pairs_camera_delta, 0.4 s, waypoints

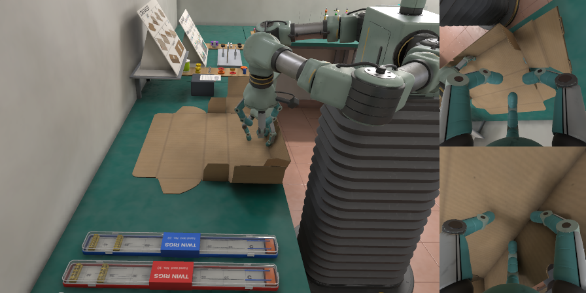R 153 -32 1281, -3 86 51, 100 3 1, 69, tips 0 -43 145, 37 21 146, -37 21 145. L 109 -52 971, 4 73 69, 2 69 -73, 37, tips 0 26 132, 23 -13 133, -23 -13 132. Base. Camera 1436, 2 -86 -50

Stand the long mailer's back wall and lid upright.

R: position x=+84 y=+2 z=+1 rotation rx=+0.0 ry=+0.2 rz=-0.1 grip=+1 thumb thumb_x=+0 thumb_y=+0 thumb_z=+0 index index_x=+0 index_y=+0 index_z=+0 middle middle_x=-1 middle_y=+0 middle_z=+0 | L: position x=+14 y=-1 z=-5 rotation rx=+1.1 ry=+0.7 rz=-1.1 grip=-1 thumb thumb_x=+0 thumb_y=-1 thumb_z=+0 index index_x=+0 index_y=+0 index_z=+0 middle middle_x=+0 middle_y=+0 middle_z=+0 | base forward=+0 left=+0 turn_left=+0.0
